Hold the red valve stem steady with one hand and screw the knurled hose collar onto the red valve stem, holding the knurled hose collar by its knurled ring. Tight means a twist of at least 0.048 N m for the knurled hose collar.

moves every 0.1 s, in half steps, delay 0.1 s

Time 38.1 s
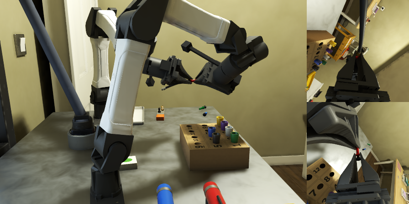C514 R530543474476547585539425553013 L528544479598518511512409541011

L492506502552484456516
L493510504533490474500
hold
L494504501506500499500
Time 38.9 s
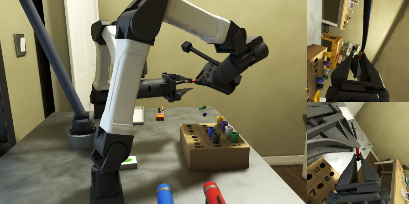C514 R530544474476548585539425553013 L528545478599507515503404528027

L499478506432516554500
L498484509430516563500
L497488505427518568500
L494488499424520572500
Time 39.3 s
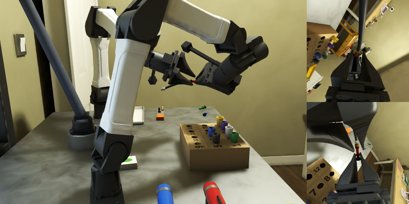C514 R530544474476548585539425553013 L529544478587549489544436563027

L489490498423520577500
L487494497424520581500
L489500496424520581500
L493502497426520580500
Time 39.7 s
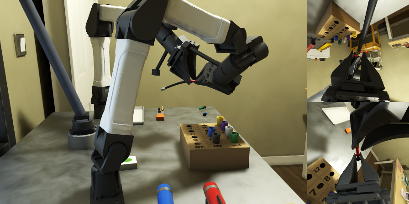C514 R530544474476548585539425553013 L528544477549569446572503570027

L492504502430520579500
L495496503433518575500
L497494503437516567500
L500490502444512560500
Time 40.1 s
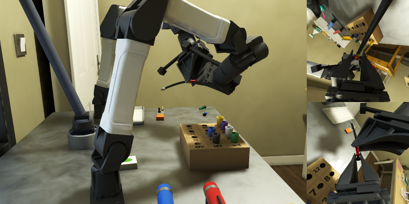C514 R530544474476548585539425553013 L526545476508550414562565544027

L503492503452510550500
L505494503468506532500
hold
L505498503
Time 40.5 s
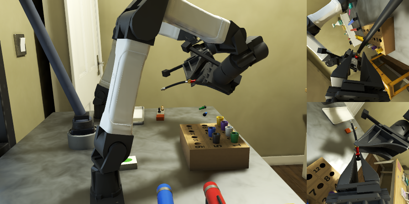C514 R530544474476548585539425553013 L526544477494530405547585524027

hold
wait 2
L504500501499500504482
hold
hold
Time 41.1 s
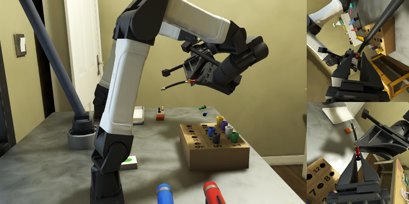C514 R530544474476548585539425553013 L526544477494531405546585525012

L504500501497500503496
hold
L504500501498500500496
L504500501510498488500
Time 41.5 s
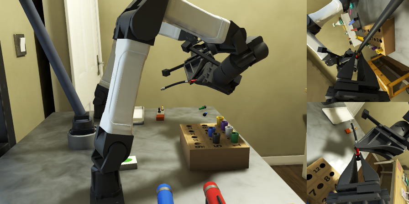C514 R530544474476548585539425553013 L526544477494531405546586525011

L504498501529494465500
L505498505549488442500
L505496505558484432500
L506498507562482429500
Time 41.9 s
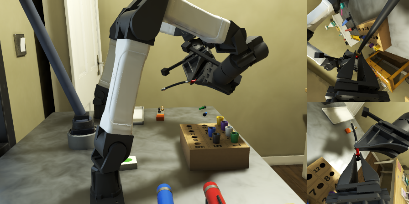C514 R530544474476548585539425553013 L526544476507550414562566543011

L508498508566480428500
L508498510571478423500
L508496510575478422500
L509500512577476421500
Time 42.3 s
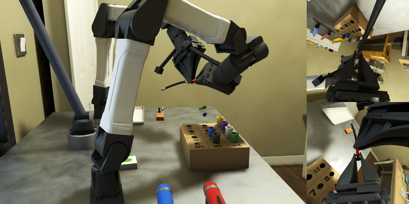C514 R530544474476548585539425553013 L527544477547569445572506569011

L509508512581476420500
L509512512581476422500
L505506511578478425500
L502504508575480432500
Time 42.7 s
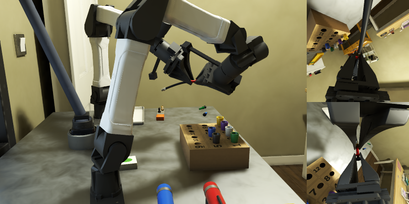C514 R531544474476548584539425553013 L528545478585551489545438564011

L499504506570480435500
L497504505565482442500
L494502501558484448500
L493506504545488463516
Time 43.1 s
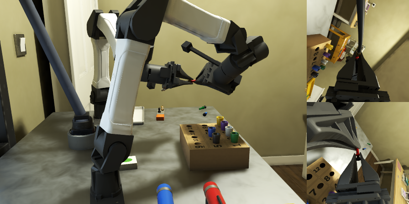C514 R531544474476548585539425553013 L528544479599508515503406533011

L495508503525494484500
L496510501514498497500
hold
L500504498490504508500
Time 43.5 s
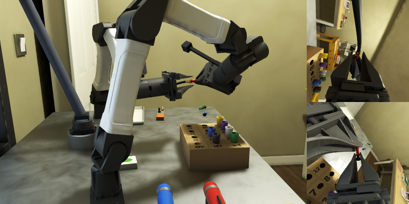C514 R530544474476548585539425553013 L528544479598493519490402519027

L505496497471510525500
L504482499452514542500
L500474502436516551500
L498480509432516560500
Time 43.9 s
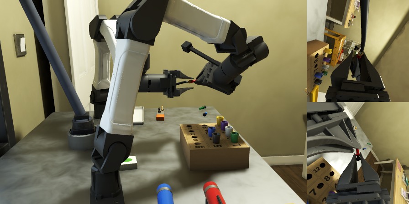C514 R531544474476548585539425553013 L529545478598517510513408537027

L496486509429516565500
L493490504425518570500
L487490499424520574500
L487492497423522579500
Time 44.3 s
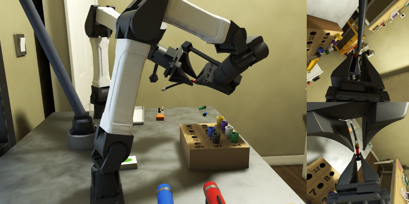C514 R531544474476548585539425553012 L529545478579557479554450568027

L487498499422520583500
L489500498424520583500
L492502500428520580500
L494498501433518575500
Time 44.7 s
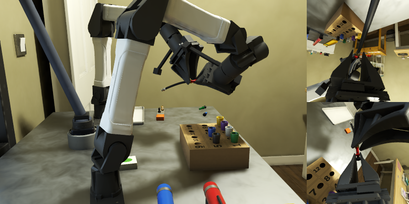C514 R531544474476548585539425553012 L527545477537568436573522565027

L498494502436516570500
L502492502440514563500
L505492503445512557500
L505492505459508544500
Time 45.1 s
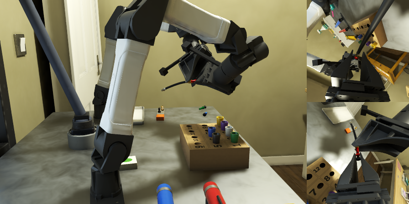C514 R531544474476548585539425553012 L526544477501543410556574536027

L505496505479504523500
hold
hold
hold
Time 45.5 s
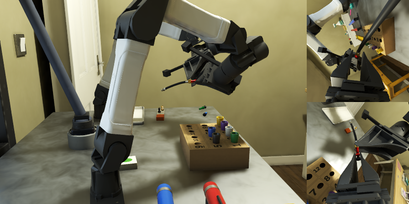C514 R531544474476548585539425553012 L526544477494530405547585524027

L504500501499500504482
hold
hold
L504500501498500502496
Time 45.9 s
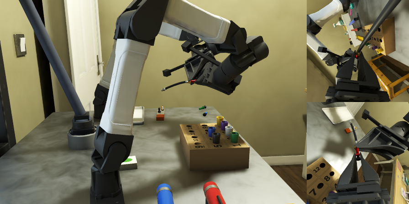C514 R531544474476548585539425553013 L527544477493530405546586524011

hold
hold
L504500501502498498500
L502498500519494477500
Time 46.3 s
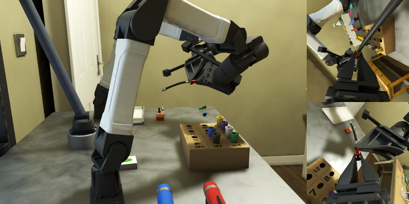C514 R531544474476548585539425553012 L526544477493530405546585524011

L502498502539490452500
L503498505555486434500
L503498505560484431500
L504498507564480430500
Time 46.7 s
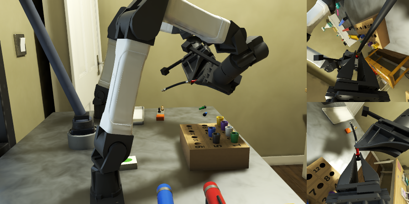C514 R530544474476548585539425553013 L527544476511553416565560547011

L506498507569478425500
L506498509573478422500
L506498509575476422500
L507506511579476423500
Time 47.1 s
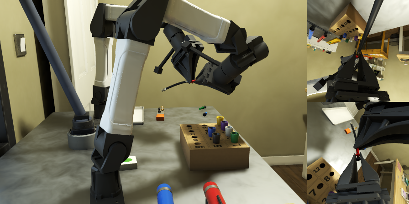C514 R530544474476548585539425553012 L527544477552569450571497570011

L507512511581476422500
L505510511580478425500
L500506510576478430500
L499506506573480434500
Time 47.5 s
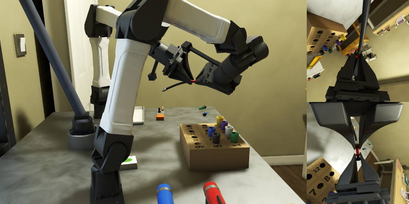C514 R530544474476548585539425553012 L528545478589546493540431560011

L497506505568482438500
L495506503560484446500
L493506504552486456516
L493510506536490476500
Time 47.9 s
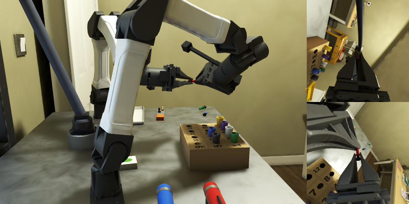C514 R530544474476548585539425553012 L528544479599503516498404529015

L491510506
hold
L496502501498500502500
L502496500479506515500
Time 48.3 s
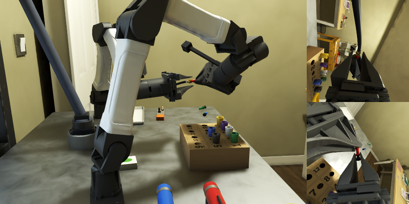C514 R530544474476548585539425553012 L528544479598494519491402518027

L504486501458512532500
L500472502441516546500
L499476506435514556500
L498484509430514563500
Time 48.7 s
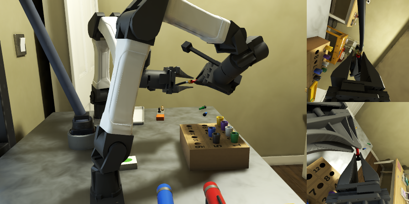C514 R531544474476548585539425553012 L529545478597523507518411543027

L495490505427518570500
L492490502424520572500
L489488498422520575500
L489494498423520579500
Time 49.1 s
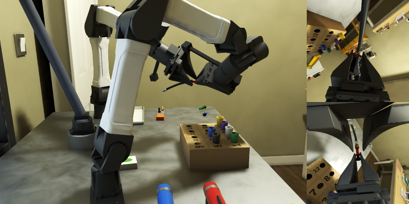C514 R531544474476548585539425553012 L529545478575561474558458570027

L489498498424522583500
L492500500426520582500
L492500502430518579500
L495496503432516573500
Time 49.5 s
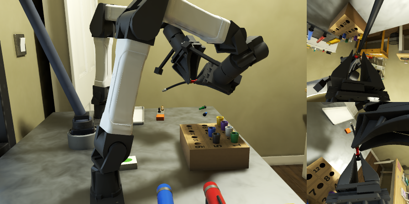C514 R531544474476548585539425553012 L527545477531566431572531562027

L500492502437516567500
L502490502444514560500
L505492503450510550500
L503494503469506534500
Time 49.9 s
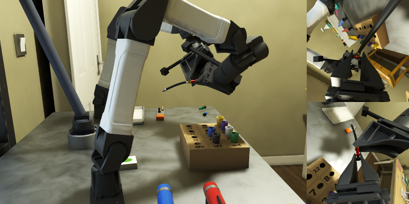C514 R531544474476548585539425553012 L526544477499539408553578532027

hold
hold
hold
L504502501498500502482
